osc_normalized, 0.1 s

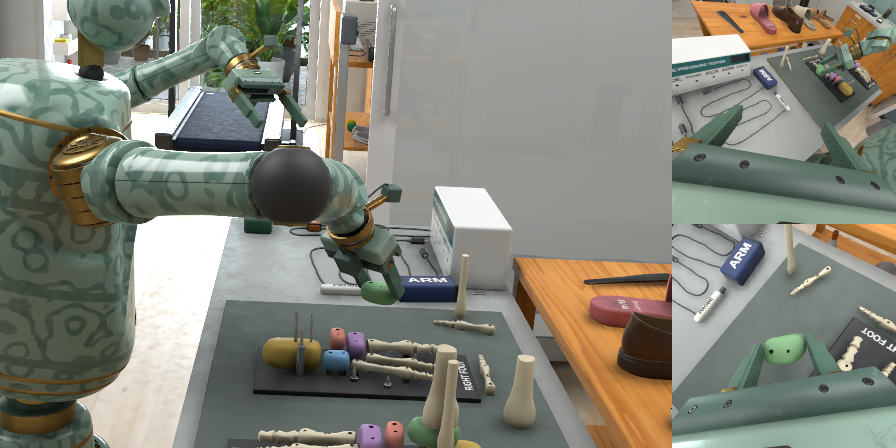R 516 -168 106, 49 32 -81, 55 -83 0, 58. L 462 284 279, 37 -73 -57, -86 -51 9, 110. Base. Camera -12 -1537 635, 30 91 -28, 95 -30 6

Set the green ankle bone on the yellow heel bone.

[-0.046, -0.060, 0.032, 0.000, -0.001, 0.112, 0.13, 0.000, 0.000, 0.000, 0.000, 0.000, 0.000, -1.00, 0.000, 0.000, 0.000]
